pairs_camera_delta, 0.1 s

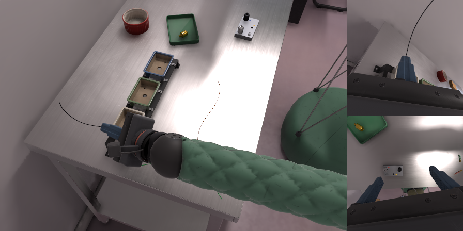R 205 -481 949, 3 56 83, 18 -82 55, 110. L -159 31 732, -75 -23 62, 29 -96 -1, 0. Camera 720, -2 -56 -83

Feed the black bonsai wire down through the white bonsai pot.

R: position x=+0 y=+0 z=+0 rotation rx=-0.1 ry=+0.0 rz=+0.0 | L: position x=+2 y=+2 z=+2 grip=+1
